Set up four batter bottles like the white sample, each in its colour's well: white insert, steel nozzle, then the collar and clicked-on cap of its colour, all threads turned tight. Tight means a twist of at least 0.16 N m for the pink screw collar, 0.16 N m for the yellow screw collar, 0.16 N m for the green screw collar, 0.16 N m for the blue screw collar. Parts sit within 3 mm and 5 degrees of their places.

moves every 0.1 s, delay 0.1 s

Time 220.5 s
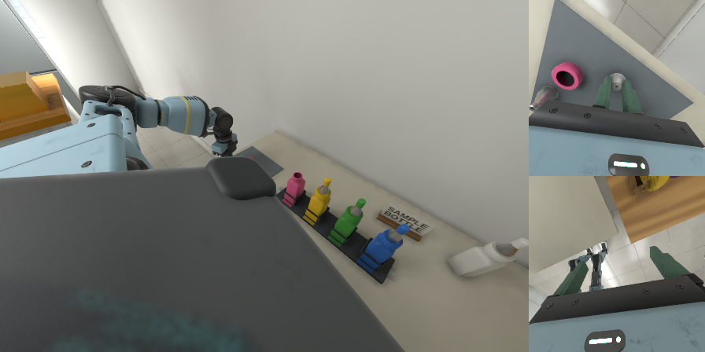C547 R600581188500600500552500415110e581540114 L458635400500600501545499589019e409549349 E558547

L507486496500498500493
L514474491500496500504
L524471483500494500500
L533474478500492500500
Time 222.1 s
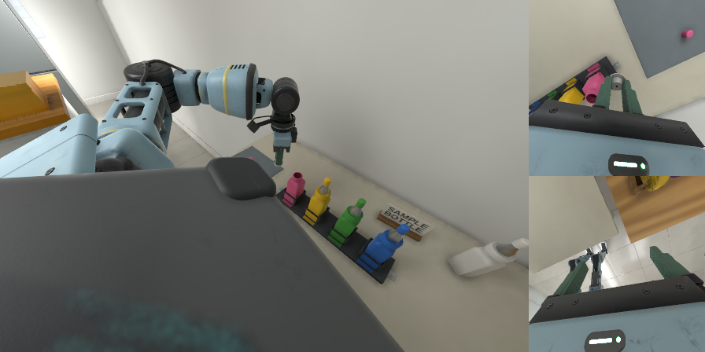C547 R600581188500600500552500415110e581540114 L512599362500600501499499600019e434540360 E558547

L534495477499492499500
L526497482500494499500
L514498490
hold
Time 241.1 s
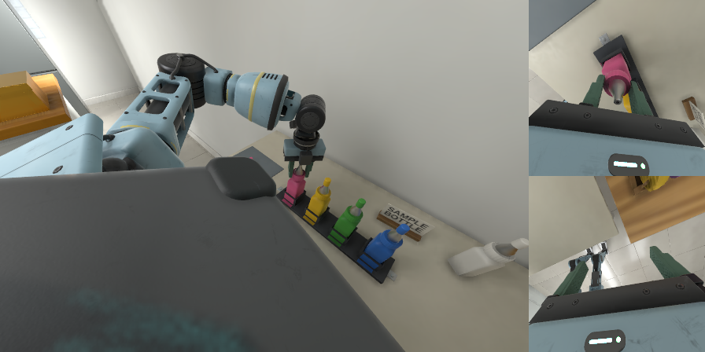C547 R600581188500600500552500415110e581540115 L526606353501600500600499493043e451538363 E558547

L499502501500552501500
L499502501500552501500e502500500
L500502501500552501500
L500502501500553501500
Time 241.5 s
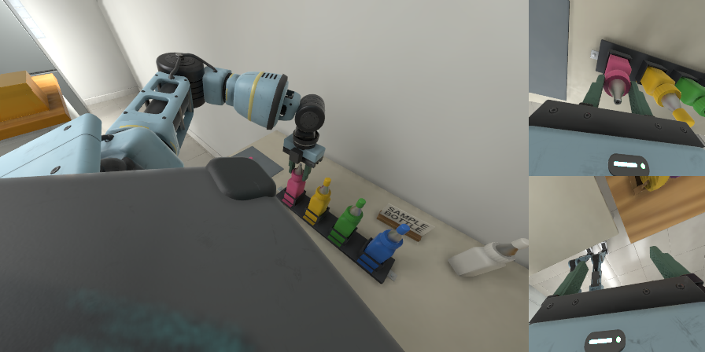C547 R600581188500600500552500415110e581540115 L526606353501600500566499425043e451537363 E558547

L500502501500549501500e502499500
L499502501500530501500
L499502500501511501500
hold
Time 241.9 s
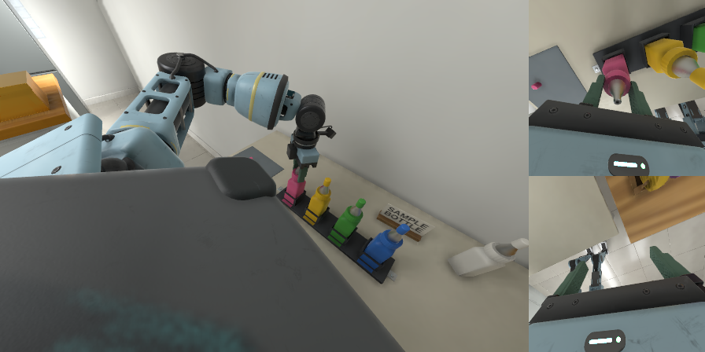C547 R600581188500600500552500415110e581540115 L526607353501600499516499401043e451537363 E558547

hold
L500502501500477500510
L500502501500454500500
L500501501501445501500e503497500
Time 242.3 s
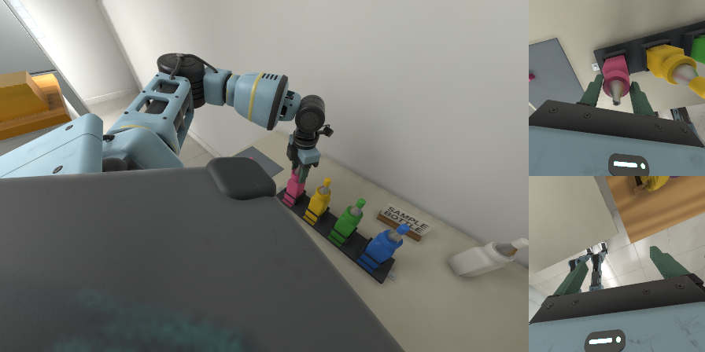C547 R600581188500600500552500415110e581540115 L526607353501600499538499408053e451538363 E558547

L500499500501445501500
L500499500501445500500
L499500500500445500500
L500500500500445499500e499499500
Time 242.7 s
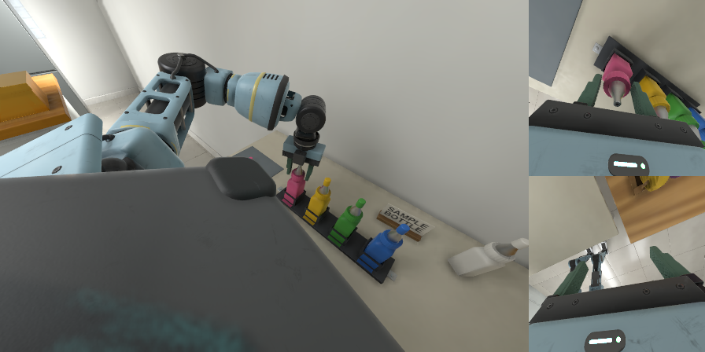C547 R600581188500600500552500415110e581540115 L526607353500600500594500466053e451537363 E558547

L500500500501445500500
L500499500501445500500
L500500500501445500500e501498500
L500500500500444500500
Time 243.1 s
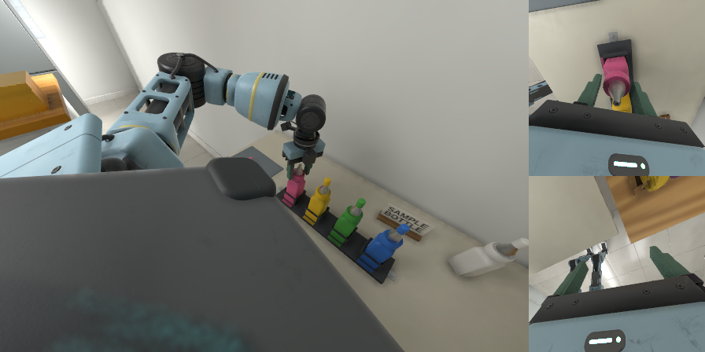C547 R600581188500600500552500415110e581540114 L526606353500600501589500546053e451537363 E558547

L500499500500444500500
L499500500500445500500e499499500
L500500500501445499500
L500500500501445500500e500499500
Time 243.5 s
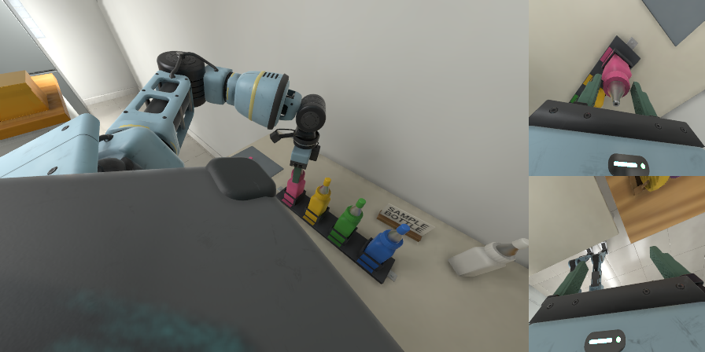C547 R600581188500600500552500415110e581540114 L526606353500600500525500597053e451537363 E558547

L500500500500445500500
L500500500500445500500e500499500
L500501500501445500500
L500500500501445500500e500498500
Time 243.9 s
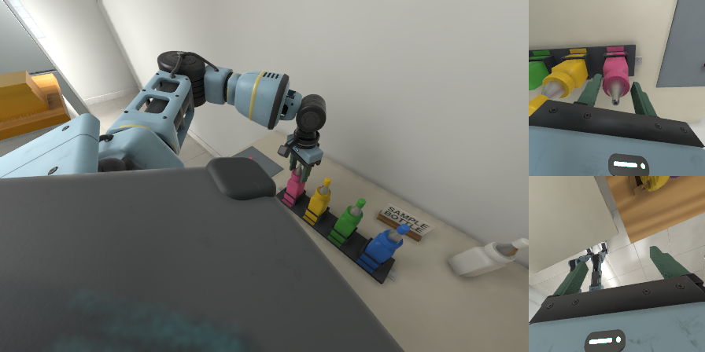C547 R600581188500600500552500415110e581540114 L526606353499600500445500583053e451537363 E558547

L500500499500445499500
L500499500500445499500e498499500
L500500500501445500500
L500500500501445500500e500499500
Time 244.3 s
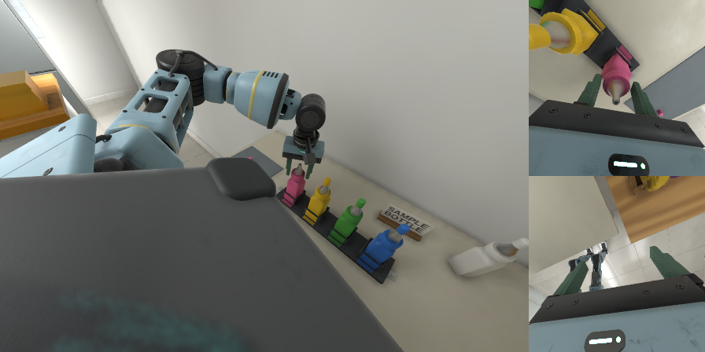C547 R600581188500600500552500415110e581540114 L526606353500600500401500515053e451536363 E558547

L500499500500452500483
L500500500500491500500
L500501500500532500500e500500500
L500501500500551500500
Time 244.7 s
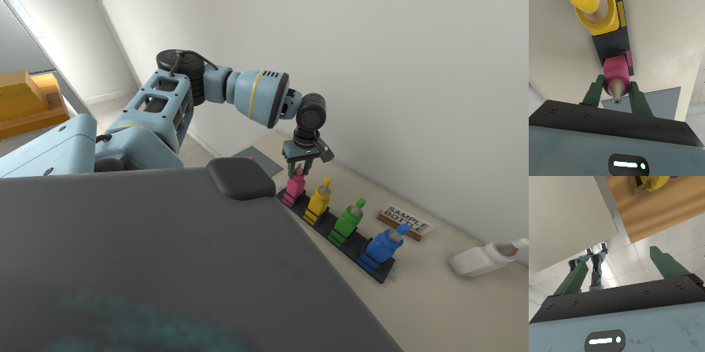C547 R600581188500600500552500415110e581540114 L526606353500600500401500488043e451536363 E558547

L500501500499555500500e500500500
L500501500499555501500
L500501500500555501490
L499501500499555500500e499500500
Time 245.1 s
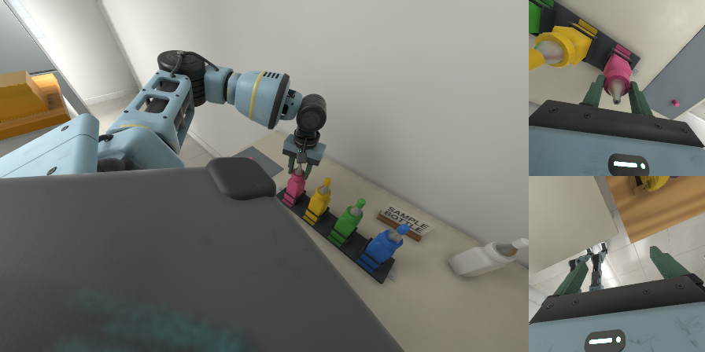C547 R600581188500600500552500415110e581540114 L526606353500600500418500557043e452536363 E558547

L499502500499555500500
L499502500500554501500
L499502500500554501500e501500500
L499502500499555501500
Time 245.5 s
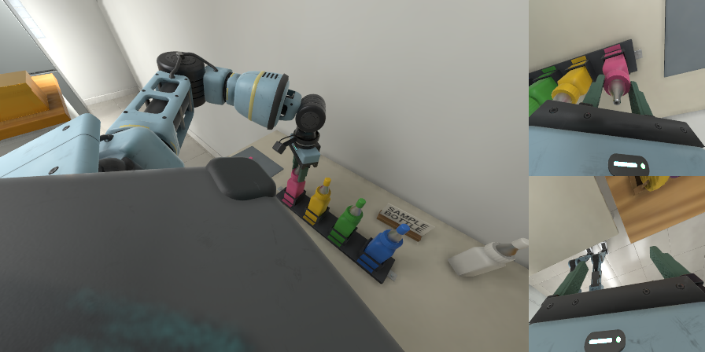C547 R600581188500600500552500415110e581540114 L526606353501600501486500599043e451537363 E558547

L499502500499555502500
L499502500500554502500e503498500
L499502500500555501500
L499502500499555501500
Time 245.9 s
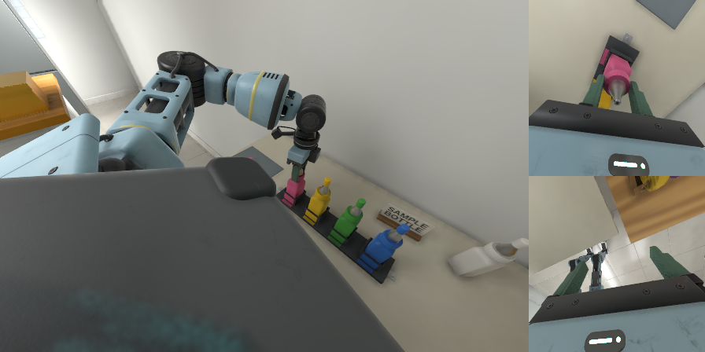C547 R600581188500600500552500415110e581540115 L526606353501600501564499577043e451537363 E558547

L499502500499554501500
L499502500499554501500e501499500
L499502500499555502500
L499502501500555502500
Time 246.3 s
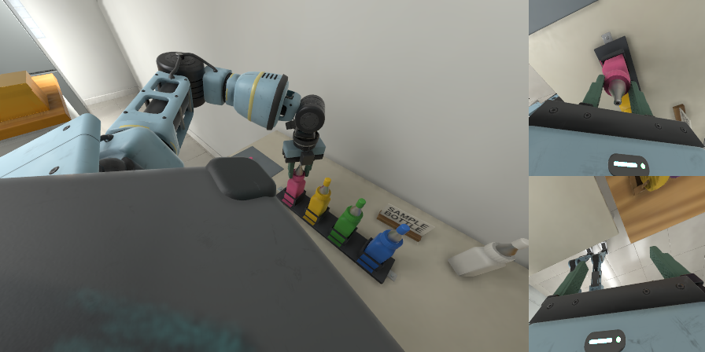C547 R600581188500600500552500415110e581540115 L526606353501600500600499506043e451537363 E558547

L499502501500555501500
L499502501500555501500e501500500
L499502500500555502500
L499502500500555502500
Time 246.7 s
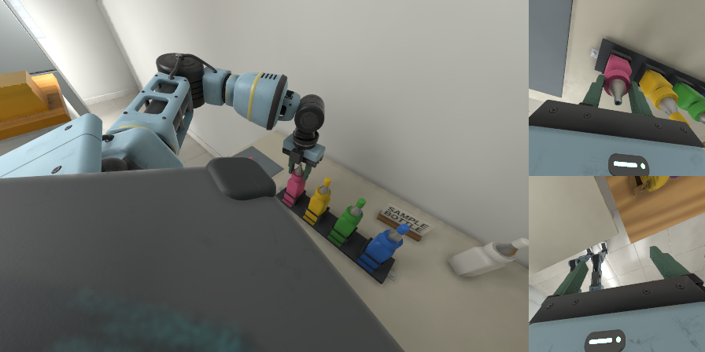C547 R600581188500600500552500415110e582540115 L526606353502600500571499430043e451538363 E558547

L499503501500551501500e502499500
L500502501500531501500
L500502501501511501500
hold
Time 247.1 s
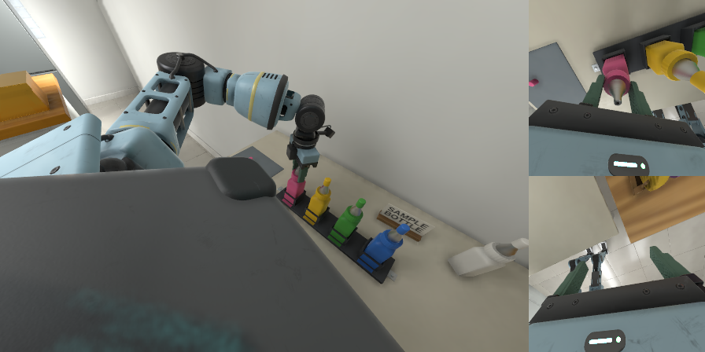C547 R600581188500600500552500415110e582540115 L526607353501600499521499402043e451537363 E558547

hold
L500502501501476500510
L500502501501453500509
L500502501501445500500e501499500
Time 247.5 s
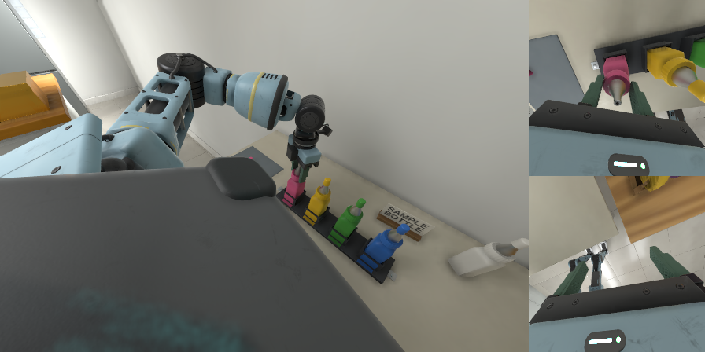C547 R600581188500600500552500415110e581540115 L526607353501600500542499409052e451537363 E558547

L500500500501445500500
L500499500501445500500
L500499500500445500500e500499500
L500500500500445500500
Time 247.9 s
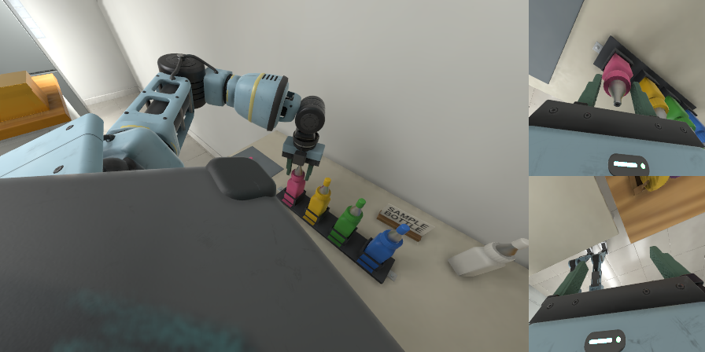C547 R600581188500600500552500415110e581540115 L526607353500600500596500470052e451538363 E558547

L500500500501444500500e501498500
L500500500501444500500
L501499500500445500500
L500500500500445500500e501498500
